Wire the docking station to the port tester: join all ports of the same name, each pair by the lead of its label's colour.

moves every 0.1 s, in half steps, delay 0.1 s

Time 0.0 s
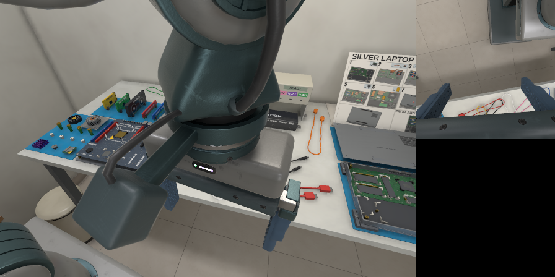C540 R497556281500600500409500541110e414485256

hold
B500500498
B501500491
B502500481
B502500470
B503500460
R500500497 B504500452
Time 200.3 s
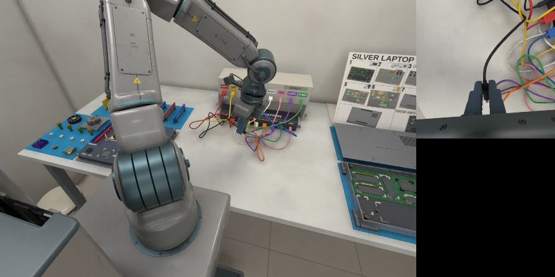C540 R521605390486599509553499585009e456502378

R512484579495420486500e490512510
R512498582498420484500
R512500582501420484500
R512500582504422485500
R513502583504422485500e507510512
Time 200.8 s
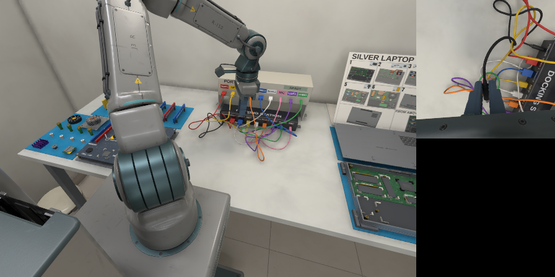C540 R524602409497600500485500599009e453504379

R512502586506422485500e510510513
R512500589508422487500e516508511
R513500593510422487500e526506511
R513506600512422489500e534510515
R511520604514426492500e543518523
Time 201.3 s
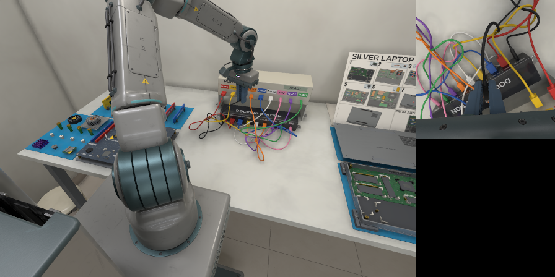C540 R528602432507599507426500567009e457506382

R511534600514432495500e547528529
R510544573510452497500
R506548541506474498500
R504532515504490499500
R501512504
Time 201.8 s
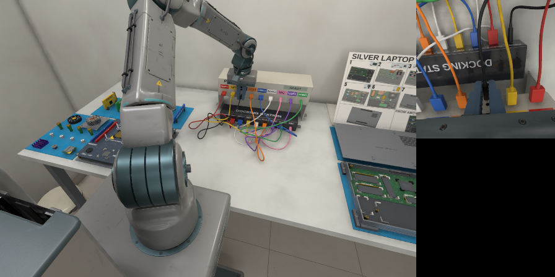C540 R530611450505598518404500530009e467513389

R502500499
hold
hold
R501500502
R502498503
R503500508
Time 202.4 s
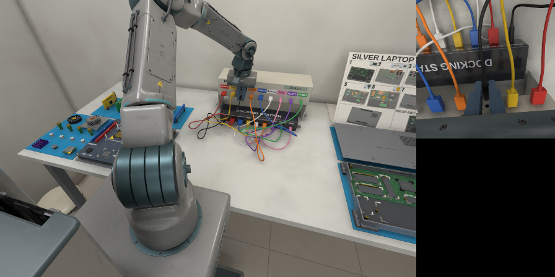C540 R530612451505598519404500529009e468513389

R503500510
R504500512
R504498512
R504500512
R505500516
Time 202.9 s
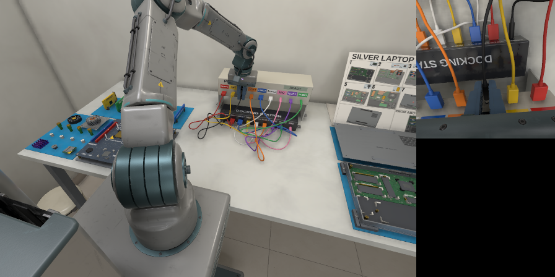C540 R531612452505598518404500529009e469515390

R506502521
R508502524
R506504521
R506504521
R506504521
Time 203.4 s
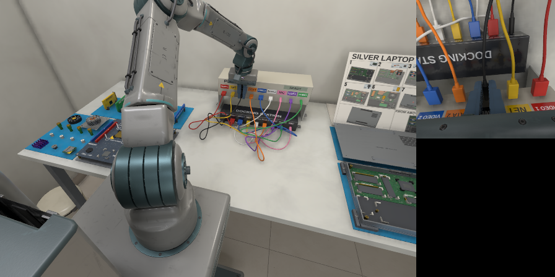C540 R531611454505598517404500529009e470516391

hold
hold
R503504508
R500504497
R499504496
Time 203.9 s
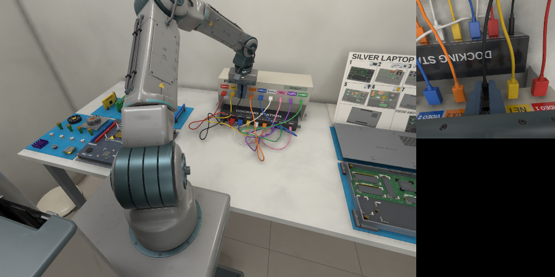C540 R531611454505598518404500529009e470516392

hold
hold
R499502498498500501510
R499502498498500501507
hold
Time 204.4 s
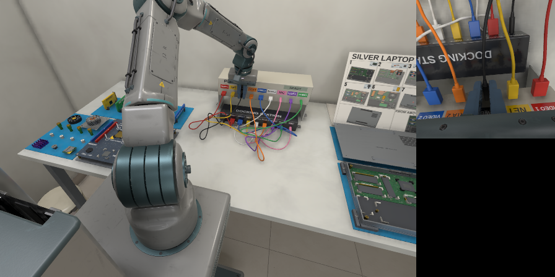C540 R531611454505598519404500529011e469515391

R500496500
R500484497
R497470490502500499524
R489450463503500498500e478456464
R484434436508500497500e470432440
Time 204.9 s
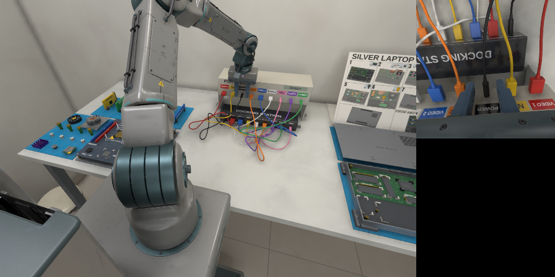C540 R531609453505598519404500529034e469513389

R490428420514500495500
R500432417522500493500
R508446414528500491500
R507456410530500490500
R505460404532502489500
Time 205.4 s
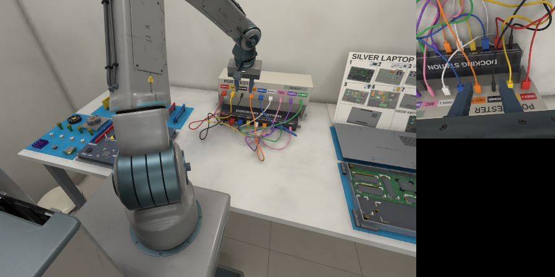C540 R530592433511593536404500529040e465493368

R504460399532502489500
R501464396528500491500
R499468400521500494500
R498474418512500496500
R498482441506500498500
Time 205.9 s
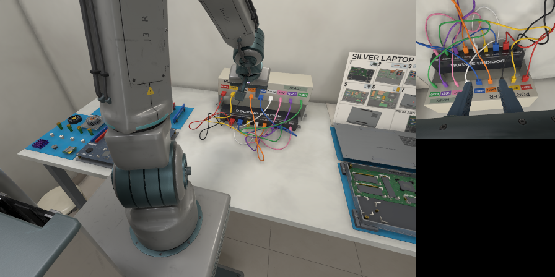C540 R530583408518580557405500530040e475477330

R501492469
R502498489
R500502500500500500500
hold
R500500500
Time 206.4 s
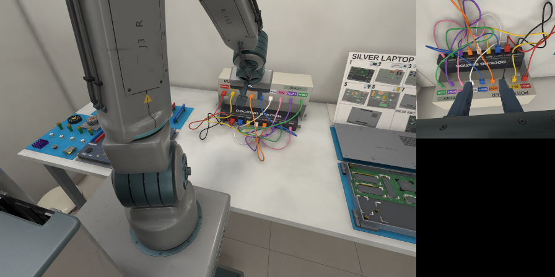C540 R530581402519579558405500530040e476475319

hold
hold
hold
hold
hold
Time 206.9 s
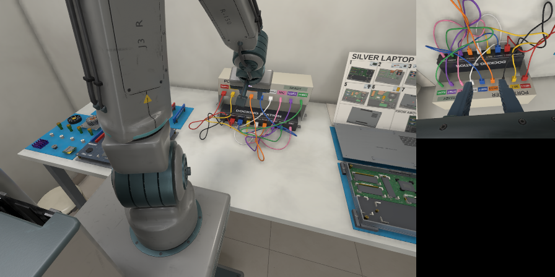C540 R530581402519579558405500530040e476475319

hold
hold
hold
hold
hold
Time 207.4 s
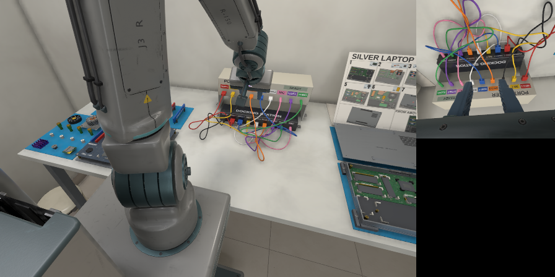C540 R530581402519579558405500530040e476475319

done
